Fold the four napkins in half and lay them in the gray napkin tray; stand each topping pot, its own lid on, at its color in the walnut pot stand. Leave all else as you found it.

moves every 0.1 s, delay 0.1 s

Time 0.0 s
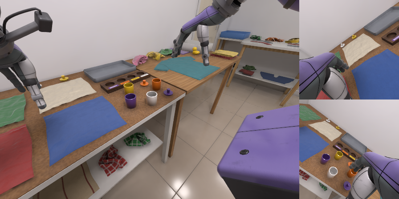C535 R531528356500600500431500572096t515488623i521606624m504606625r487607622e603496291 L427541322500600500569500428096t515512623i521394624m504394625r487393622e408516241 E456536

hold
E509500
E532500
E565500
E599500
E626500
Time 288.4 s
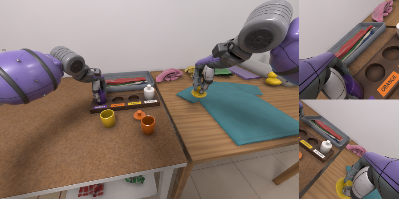C535 R543552348500600503476497597008t516534624i522557626m504556625r488551622e609530284 L444576374500600502494502400044t515488624i521430625m504427625r488434622e409532281 E489535

L500502500
hold
hold
hold
hold
L500501500
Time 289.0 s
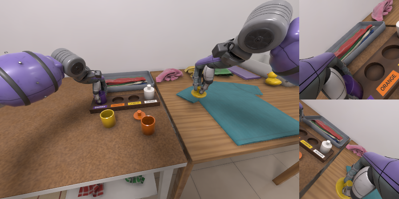C535 R543552348500600503476497597008t516534624i522557626m504556625r488551622e609530284 L444577374500600502494502400044t515488624i521430625m504427625r487434622e409533281 E489535

hold
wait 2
L499501500t500491499i500505499m500503499
Rt501511497i499491497 Lt499500500i500501500m500501500r500501500
Lt500501500i500499500m500499500r500499500
Lt500501500i500498500m500498500r500498500
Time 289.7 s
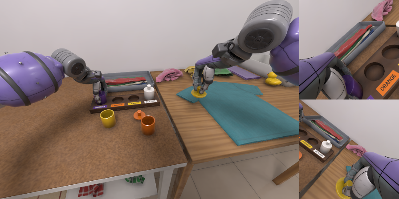C535 R543552348500600503476497597008t515534624i522557626m504556625r488551622e609530284 L444577374500600502494502400045t515489624i522430626m504427625r487434622e409533281 E489535

Lt500501500i500497500m500497500r500497500
Lt500502500i500497500m500497500r500496500
Lt500507500i500488500m500490500r500488500
Lt500510500i500483500m500486500r500484500
Lt500507500m500488500r500486500
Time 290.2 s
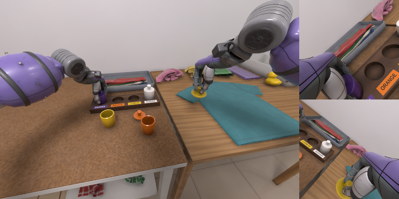C535 R543552348500600503476497597008t515534624i522557626m504556625r488551622e609530284 L443578374500600502494502400055t515492624i522424626m504422625r487427622e409533281 E489535

Lt500501500r500488499
hold
Lt500498500i499499500
Lr500499500
hold
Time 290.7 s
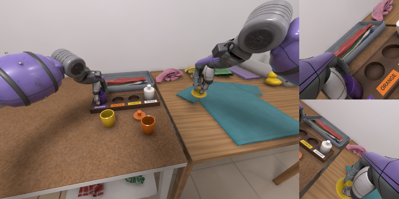C535 R543552348500600503476497597008t515534624i522557626m504556625r488551622e609530284 L443578374500600502494502400072t515497624i521410626m504410625r487409621e409533281 E489535

L500500499
hold
L500500498
hold
L500500498
hold
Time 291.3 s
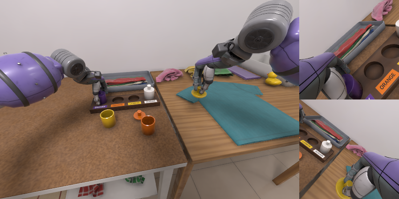C535 R543552348500600503476497597008t515534624i522557626m504556625r488551622e609530284 L443578373500600502494502400072t515497624i521410626m504410625r487409621e408533280 E489535

L500500499
hold
L500496500
L500489500
L500482500
L500478500
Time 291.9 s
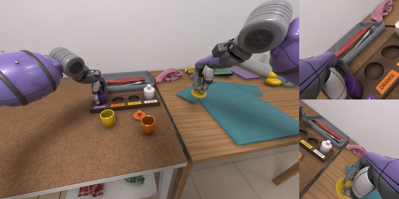C535 R543552348500600503476497597008t515534624i522557626m504556625r488551622e609530284 L443576373500600502494502400072t515497624i521410626m504410625r487409621e408532280 E489535

L499475499
L498476497
L496480494e496488497
L493483492e492489493
L494489493
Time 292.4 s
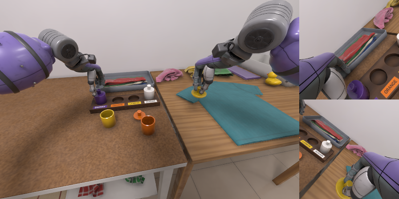C535 R543552348500600503476497597008t515534624i522557626m504556625r488551622e609530284 L443564371500600502494502400072t515497624i521410626m504410625r487409621e407527279 E489535

L497496496
hold
hold
hold
R496500500 L498499498
R492500499500499500500 L496497496
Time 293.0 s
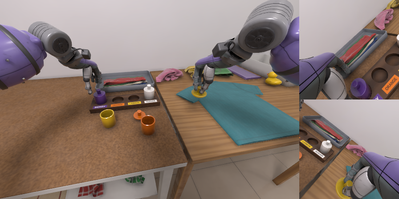C535 R543552348500600503476497597008t515534624i522557626m504556625r488551622e609530284 L441561369500600502494502400072t515497624i521410626m504410625r487409621e405525278 E489535

R487501499 L493496493
R484501499500499500500 L491496491
R480502498500498500500 L488495489500499500500
R477502497500498500500 L487494486
R474502498500498500500 L485493484500499500500
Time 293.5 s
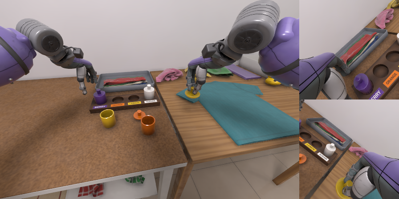C535 R536552347500600503474497597008t515534624i522557626m504556625r488551622e605530289 L437559365500600502495502400072t515497624i521410626m504410625r487409621e401524274 E489535

R471502498500498500500 L483493482500499500500
R467502497500497500500e479498518 L481493480500499500500
R464502497500497500500e478497518 L480493479500499500500
R463503497500497500500e476498518 L479492478500498500500
R463504497500497500500 L478493477
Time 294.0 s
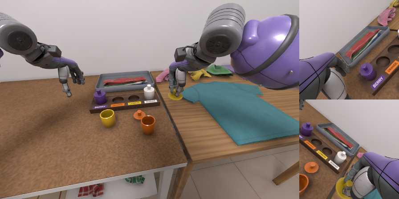C535 R520554346500600503470497595008t515534624i522557626m504556625r488551622e595530298 L428555356500600503496503400072t515497624i521410626m504410625r487409621e393524265 E489535

R464503498500497500500 L478495477500499500500
R464504497500497500500t503510497 L479496477500499500500
R464504497501497501500 L479496477
R464504498500497501500 L479496477499498500500
R464503498500496500500e470499512 L479497477
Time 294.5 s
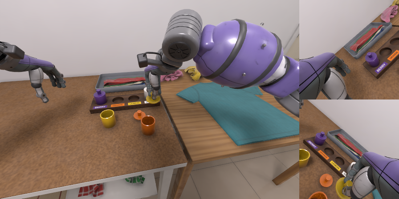C535 R500556345499600503465497593008t516534624i522557626m504556625r488551622e581531307 L416552343500600503499503400072t515497624i521410626m504410625r487409621e384524252 E489535

R464503498500496500500e471497510 L480497477500499500500e489499474
R464504497500496500500e470499509 L479497476500499500500e490498472
R465503497501497500500e472499507 L479497477500498500500
R464504498501496500500 L479499476
R465503499500496501500 L479498476500498500500
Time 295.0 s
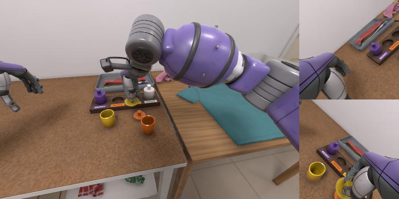C535 R481558343500600502458498591008t516534624i522557626m504556625r488551622e564530312 L405551331500600503502503400072t515497624i521410626m504410625r487409621e379524238 E489535

R468505498500496500500t501510497i499490496 L481499477
R471505498500497500500 L483499480499499499500
R474506497500497500500 L484499482
R477508497 L486499484500499500500
R482509498501498501500 L489499487
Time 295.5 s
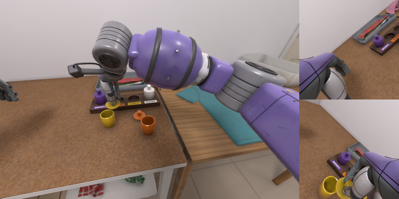C535 R464561342500600502453498588008t516533624i522556625m504556625r488551622e550531314 L395550319501600503504503400072t515497624i521410626m504410625r487409621e376526226 E489535

R488509499 L491500489500499500500
R494510499e497502500 L493500492
R498509499500500500500 L495500494
R500506500 L497500496
hold
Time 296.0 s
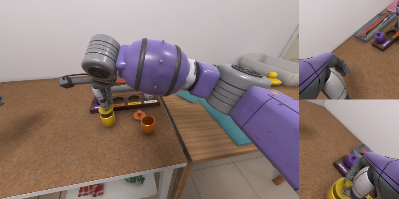C535 R459566342499600503451497587008t516533624i522556625m504556625r488551622e546533314 L390550314500600503506503400072t515497624i521410626m504410625r487409621e375527219 E489535

hold
hold
R500502500
R499505500
R499506500
R500505500
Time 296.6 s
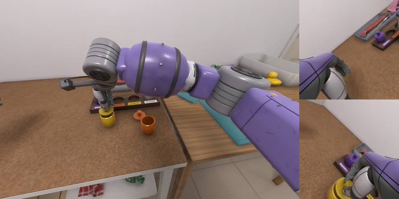C535 R458567342499600503451497587008t516533624i522556625m504556625r488551622e546534314 L390550314500600503506503400072t515497624i521410626m504410625r487409621e375527219 E489535

R500505500
R500505500
R500504500
R500504500
R500504500
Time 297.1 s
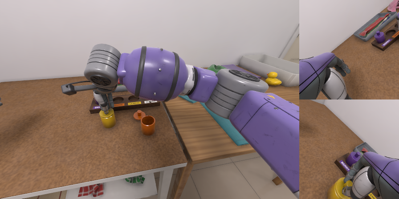C535 R458570342499600503451497587008t516533624i522556625m504556625r488551622e546536313 L390550314500600503506503400072t515497624i521410626m504410625r487409621e375527219 E489535

R500505500
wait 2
R500500499t501508498i499493498m500499500
R500499500t500503499i500498499
Rt500499500i500501500m500501500r500501500
Rt500499500r500502500
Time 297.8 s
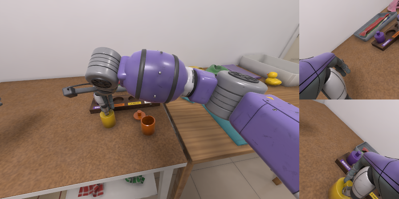C535 R458571342499600503451497587009t515533624i522557626m504556625r488551622e546536313 L390550314500600503506503400072t515497624i521410626m504410625r487409621e375527219 E489535

Rt500498500i500502500m500502500r500503500
Rt500498500i500502500m500503500r500503500
Rt500495500i500507500m500508500r500507500
Rt500490500i500512500m500512500r500517500
Rt500486500i499516500m500515500r500521500
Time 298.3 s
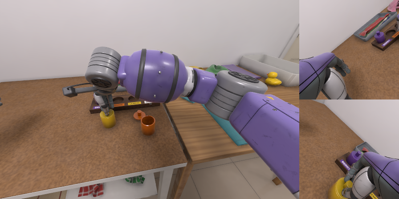C535 R458571342499600503451497587016t515529624i522561626m504561625r488555622e546536313 L390550314500600503506503400072t515497624i521410626m504410625r487409621e375527219 E489535

Rt500484500i499517500m500516500r500521500
Rt500483500i500517500m500518500r500514501
Rt500487500i500513500m500514500r500515500
Rt500493500
Rr500506499
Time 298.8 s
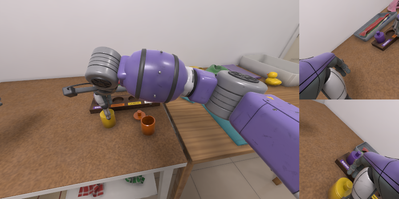C535 R458571342499600503451497587065t515507625i521586626m504586625r487584622e546536313 L390550314500600503506503400072t515497624i521410626m504410625r487409621e375527219 E489535

hold
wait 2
R499502500
R498503500499500500500
R498506501
R498507501
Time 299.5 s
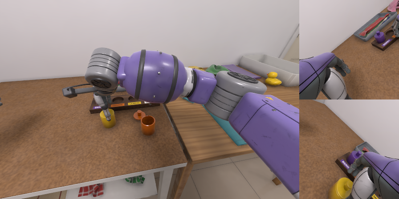C535 R458572342499600502451498587070t515504625i521589626m504589625r487590621e545537313 L390550314500600503506503400072t515497624i521410626m504410625r487409621e375527219 E489535

R498509500
R499510500
R500511500
R501511500
R500509500
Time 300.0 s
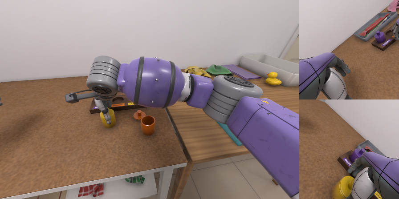C535 R457577342499600502451498587070t515504625i521589626m504589625r487590621e545540313 L390550314500600503506503400072t515497624i521410626m504410625r487409621e375527219 E489535

R500506500
R500503500
hold
hold
Rt500502500i500499500m500497500r500497500
Rt500504500i500497500m500495500r500495500
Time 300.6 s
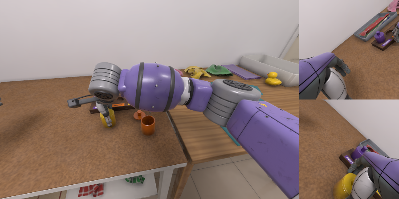C535 R457580342499600502451498587070t515504625i521589626m504589625r487590621e545541313 L390550314500600503506503400072t515497624i521410626m504410625r487409621e375527219 E489535

Rt500504500r500495500
Rt500504500i500497500m500495500r500495500
Rt500504500i500496500m500495500r500495500
Rm500495500r500495500
Rt500504500i500496500m500495500r500495500
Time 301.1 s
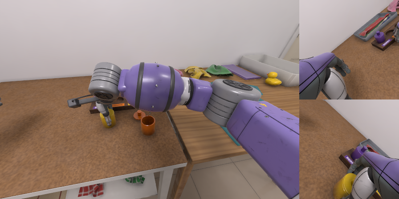C535 R457579342499600502451498587058t515510625i521584626m504581625r487581621e545541313 L390550314500600503506503400072t515497624i521410626m504410625r487409621e375527219 E489535

Rt500504500i500496500m500495500r500495500
Rt500504500i500496500m500495500r500495500
Rt500499500i500495500m500495500r500495500
Rt500498500i500495500m501500500r500495500
Ri500494500r500495500
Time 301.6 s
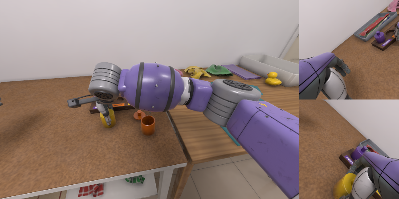C535 R457579342499600502451498587050t515512625i521577626m504575626r487574621e545541313 L390550314500600503506503400072t515497624i521410626m504410625r487409621e375527219 E489535

Ri500494500r500495500
Ri500494500r500495500
Rt500505499i500497499m500498499r500499500
Rt501512499i500496499m500496499
Rt501518498i500493498m500495499
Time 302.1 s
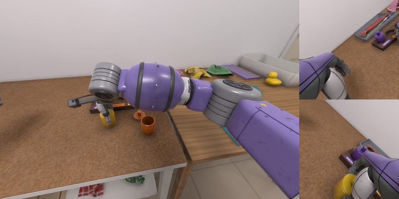C535 R457579342499600502451498587048t515511624i521572626m505575625r488568621e545541313 L390550314500600503506503400072t515497624i521410626m504410625r487409621e375527219 E489535

hold
Rt500516498i499489498m500494499r500498500
hold
hold
Rt501516498
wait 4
R500497501
R500492501
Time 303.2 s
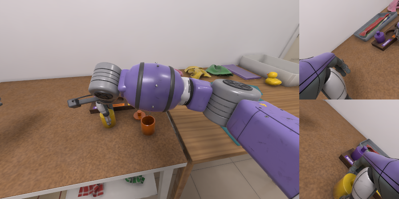C535 R457579342499600502451498587045t515513624i521572626m504574625r488567621e545541313 L390550314500600503506503400072t515497624i521410626m504410625r487409621e375527219 E489535

R501487501e500490501
R502485502e502489501
R503485504e501490501 L500500500
R504486506
R506487508500501500500
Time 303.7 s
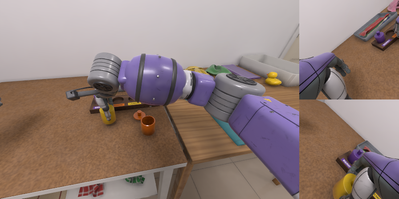C535 R458574343499600502451498587045t515513624i521572626m504574625r488567621e546537313 L390550314500600503506503400072t515497624i521410626m504410625r487409621e375527219 E489535

R509489512
R512490517500502500500
R515491520
R516492522500502500500
R516494523500502500500
